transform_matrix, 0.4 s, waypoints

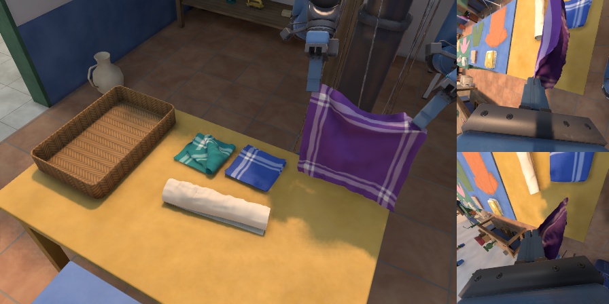R 438 -70 316, 63 24 -74, -76 -1 -65, 2. L 437 179 312, 60 -34 -72, -77 0 -64, 2. Base. Camera 1152 73 810, -61 -32 -72, -48 88 2
right matrix: 0.158 -0.762 0.628 0.438 -0.972 -0.007 0.235 -0.070 -0.175 -0.648 -0.741 0.316; gripper: 0.002
left matrix: -0.218 -0.767 0.603 0.437 -0.940 -0.001 -0.341 0.179 0.262 -0.641 -0.721 0.312; gripper: 0.002
base: 0.000 0.000 0.000

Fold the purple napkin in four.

right matrix: 0.148 -0.769 0.621 0.419 -0.973 -0.002 0.230 -0.078 -0.175 -0.639 -0.749 0.307; gripper: 0.000
left matrix: -0.216 -0.768 0.603 0.417 -0.940 -0.002 -0.340 0.172 0.263 -0.640 -0.722 0.298; gripper: 0.001
